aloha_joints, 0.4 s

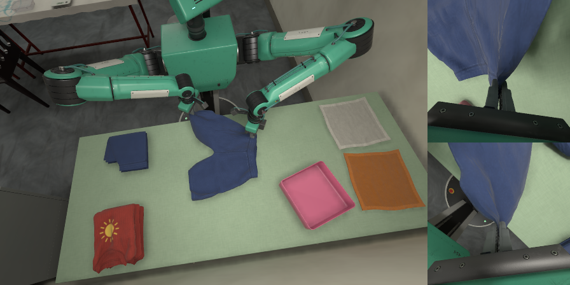R joints 128 27 -107 141 -60 66 44, 285 -79 161, -9 0 -100, 83 -55 -7, 3. L joints 131 44 -126 131 100 -67 -45, 447 187 139, 14 0 -99, -83 55 -11, 4. Torso joints 480. Base. Camera 819 6 947, -41 0 -91, 13 99 -6
[2.282, 0.765, -2.193, 2.292, 1.752, -1.167, -0.791, 0.04, 2.235, 0.479, -1.867, 2.459, -1.056, 1.144, 0.771, 0.03, 0.480, 0.000, 0.000, 0.000]

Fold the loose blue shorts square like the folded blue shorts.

[2.261, 0.754, -2.187, 2.236, 1.832, -1.190, -0.785, 0.06, 2.217, 0.566, -1.849, 2.366, -1.020, 1.243, 0.539, 0.00, 0.481, 0.000, 0.000, 0.000]
